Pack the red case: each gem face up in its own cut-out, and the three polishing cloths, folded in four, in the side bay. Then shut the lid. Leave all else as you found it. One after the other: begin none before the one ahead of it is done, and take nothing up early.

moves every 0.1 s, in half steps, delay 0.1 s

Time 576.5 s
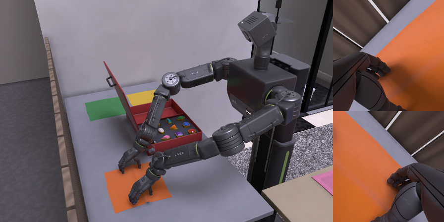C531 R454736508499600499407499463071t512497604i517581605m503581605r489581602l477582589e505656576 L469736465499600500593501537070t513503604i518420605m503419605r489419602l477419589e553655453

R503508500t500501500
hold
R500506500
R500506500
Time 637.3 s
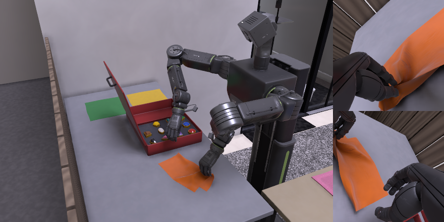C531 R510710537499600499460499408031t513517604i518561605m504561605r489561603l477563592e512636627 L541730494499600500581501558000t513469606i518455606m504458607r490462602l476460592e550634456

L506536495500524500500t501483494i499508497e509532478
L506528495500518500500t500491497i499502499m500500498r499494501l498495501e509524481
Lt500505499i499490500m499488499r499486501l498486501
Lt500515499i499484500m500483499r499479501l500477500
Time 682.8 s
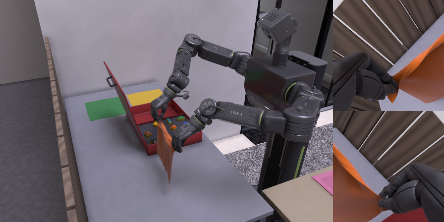C531 R488672519488599493414486451000t513532605i519543606m503540605r489538602l477539592e531615606 L509672468486599497596514523000t511462604i518459605m504457607r489462603l477460592e603627436

hold
hold
hold
hold
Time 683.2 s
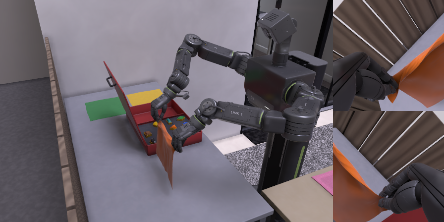C531 R488672519488599493414486451000t513532605i519543606m503540605r489538602l477539592e531615606 L509672468486599497596514523000t511462604i518459605m504457607r489462603l477460592e603627436

hold
hold
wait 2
R511512502502500499500 L509512506
R521524505 L518524511500500497500
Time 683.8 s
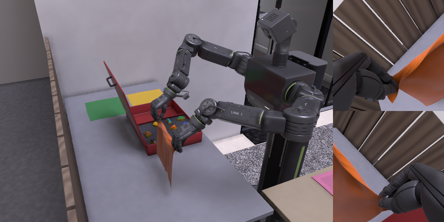C531 R489672519488599493414486451000t513532605i519543606m503540605r489538602l477539592e531615606 L509672468486599497596514523000t511462604i518459605m504457607r489462603l477460592e603627436

R530534507503500498500 L528534514
R534538512 L533538515500500497500
R538538514502500496500 L537538517500500497500
R542538516e500504510 L540538518502500496500
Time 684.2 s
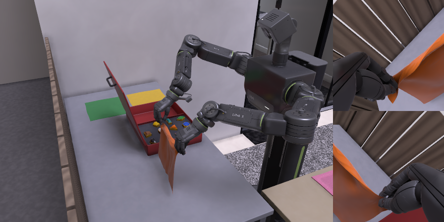C531 R493678521489599494414487451000t513532605i519543606m503540605r489538602l477539592e531617607 L513678470488599497596513523000t511462604i518459605m504457607r489462603l477460592e605629435

R545538517502500496500 L544538520
R546538518502500496500 L546538518501500494500
R547540520502500496500 L547540520
R547542520502500496500 L547540520501500494500e512506493
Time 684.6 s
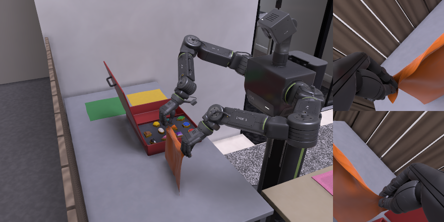C531 R499682523490599495414489451000t513532605i519543606m503540605r489538602l477539592e531617608 L519682472489599497597511523000t511462604i518459605m504457607r489462603l477460592e606631434

R549542519502500496500 L547542520
R549542519502500496500 L546542518502500496500
R549542519502500496500 L549544519501500494500
R549544519502500496500e496512505 L549544519
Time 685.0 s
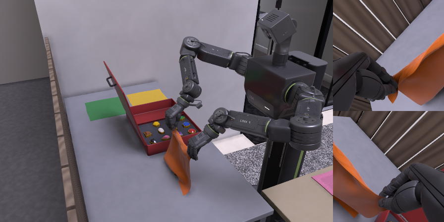C531 R507689526493600496413491451000t513532605i519543606m503540605r489538602l477539592e530621611 L527690475492600498597508524000t511462604i518459605m504457607r489462603l477460592e609634432

R547544520502500496500 L549544519501500494500
R547544520502500496500 L547544520
R547544520504500495500 L547544520502500496500
R546544518 L546544518502500496500
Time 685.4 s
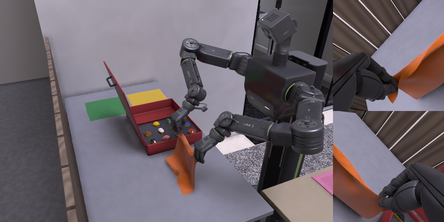C531 R514696529495600497413494451000t513532605i519543606m503540605r489538602l477539592e530623611 L534696478494600498597506524000t511462604i518459605m504457607r489462603l477460592e611637431

R545544517502500496500 L546544518
R546544518502500496500 L545542517502500496500
R546542518 L544542520
R544542520502500496500e496520498 L544542520501500494500
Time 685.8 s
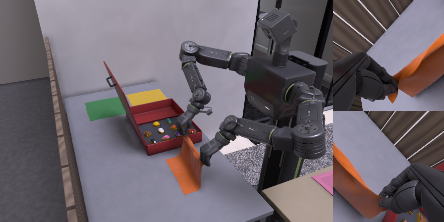C531 R520702531496600498413496451000t513532605i519543606m503540605r489538602l477539592e529627611 L541702481496600499597504524000t511462604i518459605m504457607r489462603l477460592e612640430

R543542518e495520496 L544542520
R543542518e495518496 L545542517
R545542517500500497500 L543542518500500497500
R543542518 L543540518
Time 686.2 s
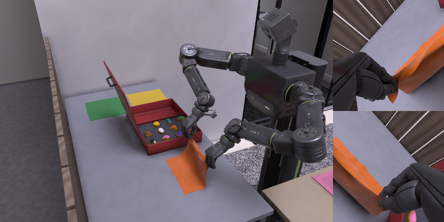C531 R527709534498600499413497451000t513532605i519543606m503540605r489538602l477539592e528630611 L547709483498600499597502524000t511462604i518459605m504457607r489462603l477460592e613644430

R545542517502500496500 L543540518500500497500
R539538516 L542538516
R531528512 L531530512e503510498
hold
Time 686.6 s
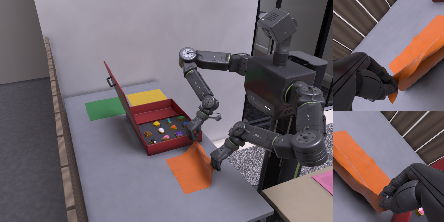C531 R533714536499600499413499451000t513532605i519543606m503540605r489538602l477539592e528635610 L553714486499600500597501524000t511462604i518459605m504457607r489462603l477460592e614647430

hold
R504504502
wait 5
L502502499
hold
hold
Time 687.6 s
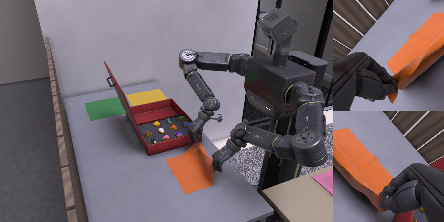C531 R534715537499600500413499451000t513532605i519543606m503540605r489538602l477539592e527636610 L554715486499600500597501524000t511462604i518459605m504457607r489462603l477460592e614647430

hold
hold
R485498496 L489500498
R470494493 L474498495
R455494486e501486502 L459496488
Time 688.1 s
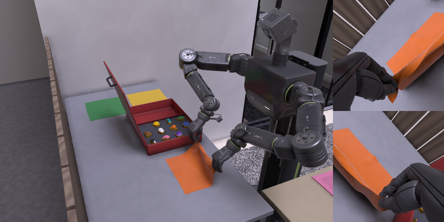C531 R532715536500600500413499451000t513532605i519543606m503540605r489538602l477539592e528635610 L553715485499600500597501524000t511462604i518459605m504457607r489462603l477460592e613647430

R448496484e500484497 L451498484
R446502480e500490490 L446502480
R445508479e499498488 L445508479
R445516479e498504487 L445516479
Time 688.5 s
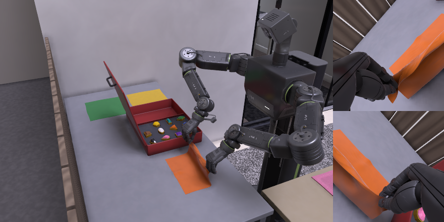C531 R524715533500600500413500451000t513532605i519543606m503540605r489538602l477539592e528634609 L545715483499600500597501524000t511462604i518459605m504457607r489462603l477460592e611646431

R445520479e497506482 L447520479
R449528481 L449528481
R451532481 L451532481
R457538482 L454538482
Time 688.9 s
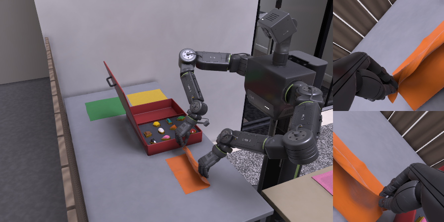C531 R516718530500600500413500451000t513532605i519543606m503540605r489538602l477539592e527635606 L536719480499600500597501524000t511462604i518459605m504457607r489462603l477460592e607647433

R458540484 L458540484
R462544486 L464542484
R468544487 L468544487
R473544490e500546490 L474544489
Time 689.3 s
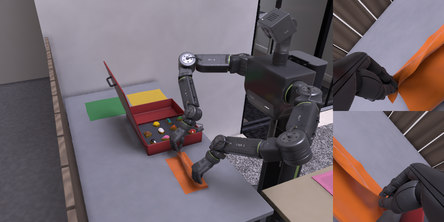C531 R510724528500600500413500451000t513532605i519543606m503540605r489538602l477539592e527639604 L531724477499600500597501524000t511462604i518459605m504457607r489462603l477460592e604649434

R480540493e500542497 L478540491
R488530497 L486530495e487510509
hold
hold
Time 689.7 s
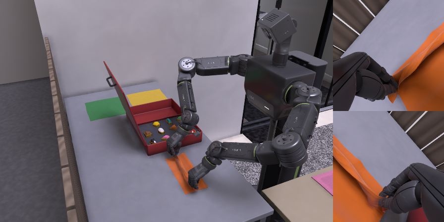C531 R506729526500600500413500451000t513532605i519543606m503540605r489538602l477539592e527645602 L527730476499600500597501524000t511462604i518459605m504457607r489462603l477460592e602653437

hold
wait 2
R507502502 L508500504
R513502508 L513500508
R519504509 L520500510
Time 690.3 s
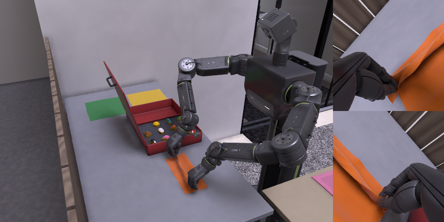C531 R507730527500600500413499451000t513532605i519543606m503540605r489538602l477539592e527646602 L527730476499600500597501524000t511462604i518459605m504457607r489462603l477460592e602653437

R520506510 L520504510
R519510509 L519510509
R515514507 L515514507
R511514504 L511512504
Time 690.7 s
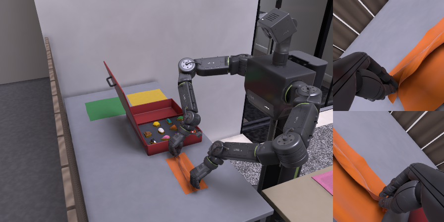C531 R510731528499600500413499451000t513532605i519543606m503540605r489538602l477539592e527647604 L530731477499600500597501524000t511462604i518459605m504457607r489462603l477460592e603654436

L507508502
hold
R501502502
hold
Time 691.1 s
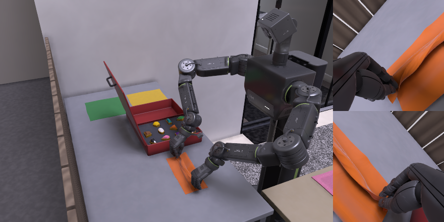C531 R510732528499600500413499451000t513532605i519543606m503540605r489538602l477539592e527648604 L531732478499600500597501524000t511462604i518459605m504457607r489462603l477460592e603654436

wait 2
R512482506 L507482502
R524462509 L514462505
R538442514 L526442511
R546436518 L539436516
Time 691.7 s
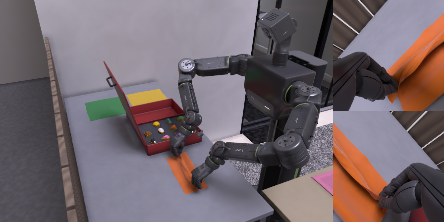C531 R512729529499600500413499451000t513532605i519543606m503540605r489538602l477539592e527645606 L532729478499600500597501524000t511462604i518459605m504457607r489462603l477460592e604652435

R555436521e503458528 L554438522e526462481
R563444525e503462528 L563444525e529468481
R571458529e503472525 L571458529
R575474531e503484520 L577474530
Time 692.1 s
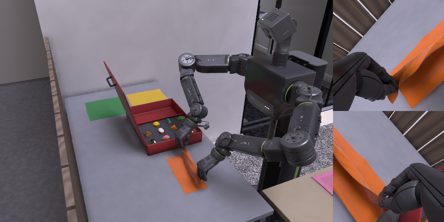C531 R520719532499600499413499451000t513532605i519543606m503540605r489538602l477539592e527640610 L539719481498600500597502524000t511462604i518459605m504457607r489462603l477460592e609648432

R575494531 L574492530
R570508528 L570508528
R554520522 L554518522
R535520514 L535520514
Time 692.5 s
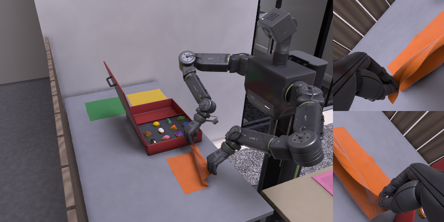C531 R530717536499600499413499451000t513532605i519543606m503540605r489538602l477539592e528640612 L549717485498600499597502524000t511462604i518459605m504457607r489462603l477460592e612648431

R504514502 L504516502
R478506491 L478508491
R458504484e498492494 L458504484
R447504479e498490491 L447502479
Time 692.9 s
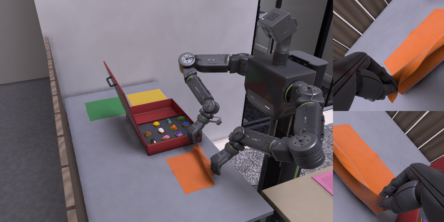C531 R532720537499600500413499451000t513532605i519543606m503540605r489538602l477539592e528642612 L551720486499600500597501524000t511462604i518459605m504457607r489462603l477460592e612650431

R447508479e498490487 L445506479
R449512481 L447512479
R453518483 L453518483
R455524483 L457524482e478502511
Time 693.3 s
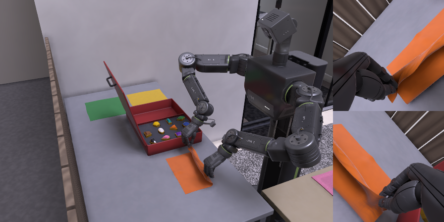C531 R524721533500600500413500451000t513532605i519543606m503540605r489538602l477539592e527641610 L543721482499600500597501524000t511462604i518459605m504457607r489462603l477460592e609650432

R461528484 L461528484
R464530484 L465530486
R469532488 L469532488
R472532489 L472532489
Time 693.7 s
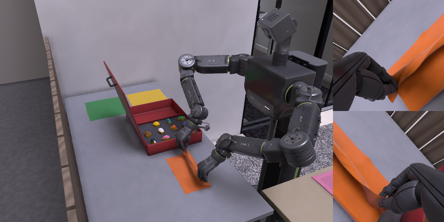C531 R518724531500600500413500451000t513532605i519543606m503540605r489538602l477539592e527643608 L537724480499600500597501524000t511462604i518459605m504457607r489462603l477460592e606650433

R477532492 L476532491
R482530493 L482530493
R489522496 L489522496
hold
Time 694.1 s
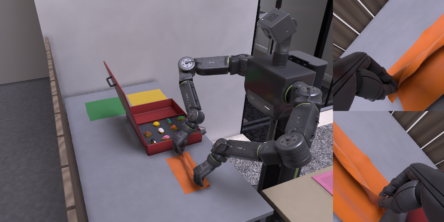C531 R513730529500600500413500451000t513532605i519543606m503540605r489538602l477539592e527647605 L533730478499600500597501524000t511462604i518459605m504457607r489462603l477460592e604653435

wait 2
R501502502
hold
Rr500501500l500501500 Li499505498
Rt500506498i499498499m500502500r500506501l499505501 Lt502498499i500499500m500500498r500494500l499495501
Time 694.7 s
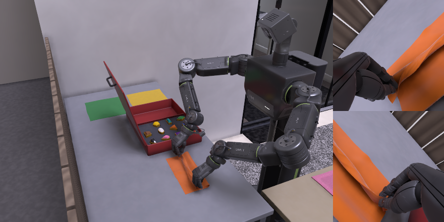C531 R513730529499600500413499451000t513532605i519543606m503540605r489538602l477539592e527647605 L532731478499600500597501524000t511462604i518459605m504457607r489462603l477460592e604654435

R500500500t499494499i499509500m500512500r499513501l498514501 L500500500t502511501i501489501m499490499r499486501l497485501
Rt499486499i499516500m500516500r500518500l500521500 L498500501t501520501i500484501m500485499r499480500l499481500
R497498500t500485500i499517500m500517500r500518500 L497498500t501521501i499486500m500487499r500486500l501482499
R497494500i500511499r501510499 L497494500t500512500i499489499m500491499r501492499l502491499
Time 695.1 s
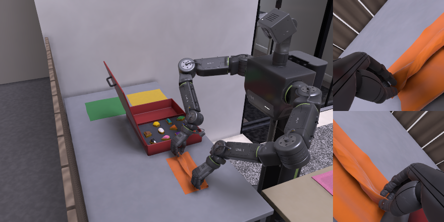C531 R513730529499600500413499451017t512524604i518554606m503553605r489553603l475557593e527647605 L532730478499600500597501524017t512475605i518446606m503445606r488446603l475444593e604654436

R496488498i500504499r501505499l501504499e499486498 L497488500r501495499l501496499
R496474498i500501500e498474501 L497474500i500497500m500498500
R496460498r500501500e498466501 L496460498r500498500
R496444498e499456508 L496444498
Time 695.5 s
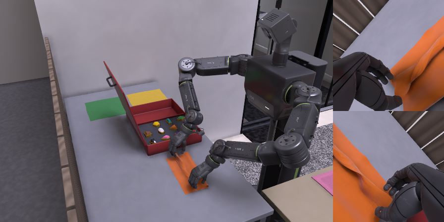C531 R512728529499600500413499451031t513517604i518561605m503561605r490561602l477563591e527644605 L531728478499600500597501524031t513483605i518439605m503439605r489439602l477437592e604652435

R498438501e501454512 L497436500e502468496
R500450500 L498450501e502468496
R501470502 L501470502e499476498
Le500484497
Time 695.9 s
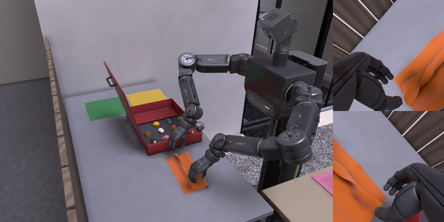C531 R511720529499600499413499451031t513517604i518561606m503561605r489561602l477563591e527639607 L531720478499600500597501524032t513483605i518439606m503439605r489439602l477437592e604647434

hold
hold
hold
hold
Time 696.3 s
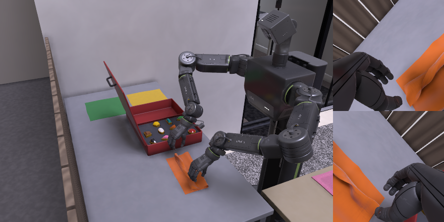C531 R511719529499600500413499451031t513517604i518561606m503561605r489561602l477563591e527639607 L531718477499600500597501524032t513483605i518439606m503439605r489439602l477437592e604646434

L506508508t500496500i500504500m500502500r500503500l500503500
L511516514t500491500i500509500m500508500r500508500l500509500
L517528523498496504500t500490500i500509500m500509500r500509500l500509500
L521536529497492510500t500494499i500503499m500501500r500506500
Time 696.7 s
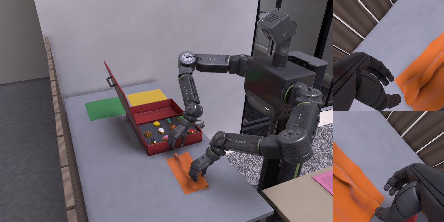C531 R511719529499600500413499451031t513517604i518561606m503561605r489561602l477563591e527639607 L532720479499600499597501524017t513476605i518446606m503445605r489446602l476445592e604648434

L525546534493486518500t500499500i500503500m500501500r500501500
L526554535492482523500t500499500i500502500m500503500r500503500l501503500
L524556532493482525500t500496499i500503499m500502499
L517554527494484522500t500498500i500503500m500502500r500502500e487560522
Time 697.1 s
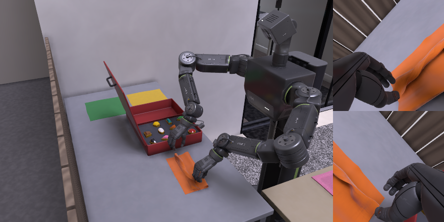C531 R511719529499600500413499451031t513517604i518561606m503561605r489561602l477563591e527639607 L535727484489599496594512531011t513472604i518449605m503448605r489449602l477448592e602656436

L513550518496488515500t500499500i500501500r500501500e487544519
L508544511497492510500t500496499i500502500m500501500
L505530506t500501500i500501500m500501500
L505518504t500497499i500502499r500505500l500504500
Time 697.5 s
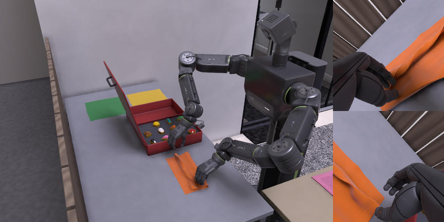C531 R511719529499600500413499451031t513517604i518561606m503561605r489561602l477563591e527639607 L536734486483598493592518536007t513470604i518451605m503448605r489450602l477449592e601661439

Lt500501501i500499500m500502500r501500500l499500500
Lt500499500i500501500m500501500r500503500l500503500
Lt501495498i500503499m500501499r500503500
Lt501491497i500506498m500502499l500503500
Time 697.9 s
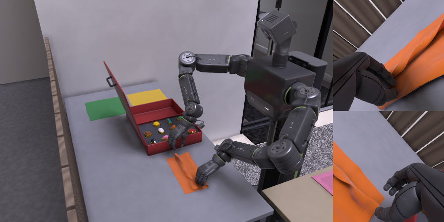C531 R511719529499600500413499451031t513517604i518561606m503561605r489561602l477563591e527639607 L536735486483598493591519536004t513468603i518453605m503450605r489454602l477452592e601663439

Li500504499l500502500
hold
Lt499507502i500496501m500500501r500495500l500495500
L497502500500500497500t499511502i500492501m500495501r500490500l500493500
L493504498503500490500r500492500
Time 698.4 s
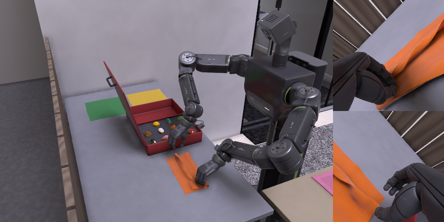C531 R511719529499600500413499451031t513517604i518561606m503561605r489561602l477563591e527639607 L536735486483598493591519536002t513467603i518453605m503451605r489453602l477451592e601663439

L489504496505500486500t500507501i500494500m500495500r500494500l500494500
L486504495507500485500t500507500i500494500m500494500r500494500l500492500
L486502495506500488500i500496500m500496500r500496500l500494500
L484502495506500491500t500511500i500492500m500492500r500492500l500491500
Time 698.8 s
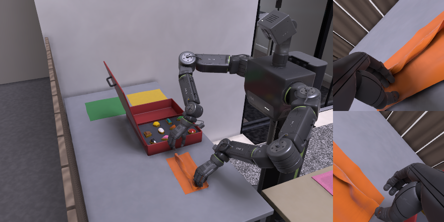C531 R511718529499600500413499451031t513517604i518561606m503561605r489561602l477563591e527639607 L535735485489599495592512537020t512476604i518444605m503444605r489443602l477442592e600661440

L484502495504500492500t501508501i500496500m500496500r500496500l500496500
L484502495502500493500t501512500i500492500m500492500r500492500l500493500
L485504493502500493500t501508500i500496500m500496500r500496500l500497500
L485504493t501512500i500492500m500492500r500492500l500492500
